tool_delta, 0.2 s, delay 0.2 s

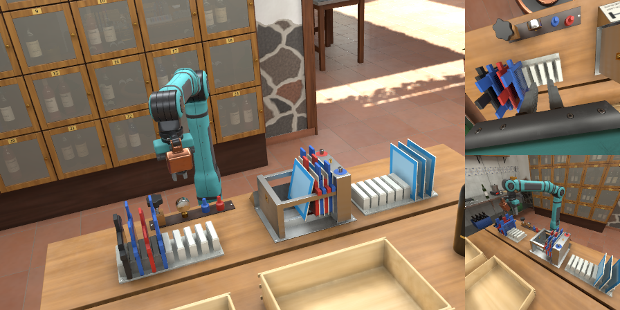R -240 686 1217, 0 100 -1, 96 1 27, 20. Base. Camera 1829, -5 46 88, 99 12 0

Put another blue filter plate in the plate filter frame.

R506408512500500500500 B500500500
